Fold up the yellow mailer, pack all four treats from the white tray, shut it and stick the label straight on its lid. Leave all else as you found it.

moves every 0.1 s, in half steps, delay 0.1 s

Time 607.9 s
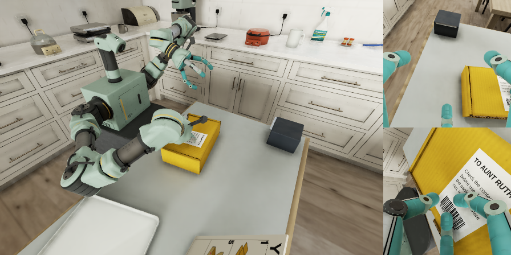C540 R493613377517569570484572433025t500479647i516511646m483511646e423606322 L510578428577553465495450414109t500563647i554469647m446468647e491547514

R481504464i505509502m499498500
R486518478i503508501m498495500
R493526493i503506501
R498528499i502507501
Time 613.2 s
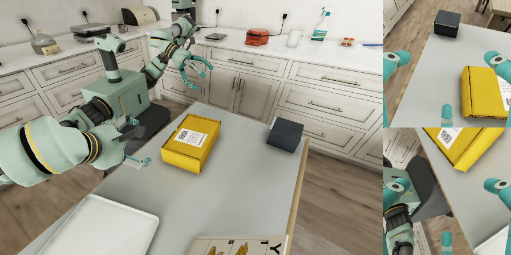C540 R457585332517569570484572433109t500437647i554531647m446531646e395581319 L510578428577553465495450414109t500563647i554469647m446468647e490547514

hold
hold
hold
hold
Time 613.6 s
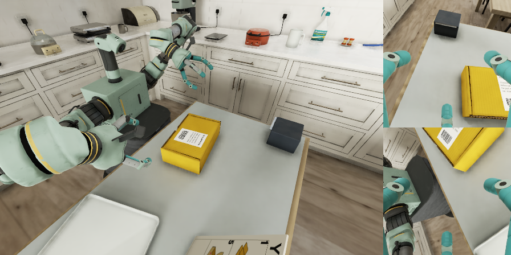C540 R457585332517569570484572433109t500437647i554531647m446531646e395581319 L510578428577553465495450414109t500563647i554469647m446468647e490547514

done
